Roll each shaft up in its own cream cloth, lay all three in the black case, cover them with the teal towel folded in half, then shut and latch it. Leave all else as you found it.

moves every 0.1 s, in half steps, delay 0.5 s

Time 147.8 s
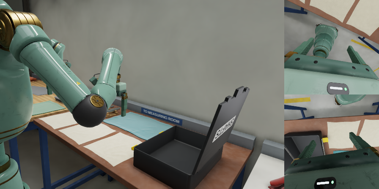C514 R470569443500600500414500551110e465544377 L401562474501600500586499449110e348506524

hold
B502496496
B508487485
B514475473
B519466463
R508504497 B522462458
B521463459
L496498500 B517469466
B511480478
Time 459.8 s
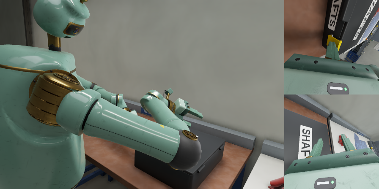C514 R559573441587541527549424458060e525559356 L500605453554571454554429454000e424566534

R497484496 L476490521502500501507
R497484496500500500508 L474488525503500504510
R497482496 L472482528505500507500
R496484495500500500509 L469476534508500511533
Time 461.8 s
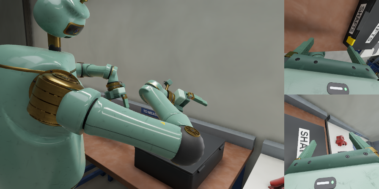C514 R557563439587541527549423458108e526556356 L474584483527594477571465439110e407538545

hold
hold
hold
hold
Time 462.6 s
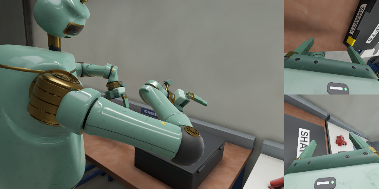C514 R557563439587541527549423458108e526556356 L474584483527594478571465439110e407538545

hold
hold
hold
hold
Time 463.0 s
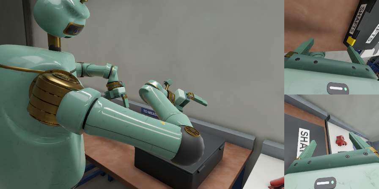C514 R557563439587541527549423458108e526556356 L474584483527594478571465439110e407538545

done
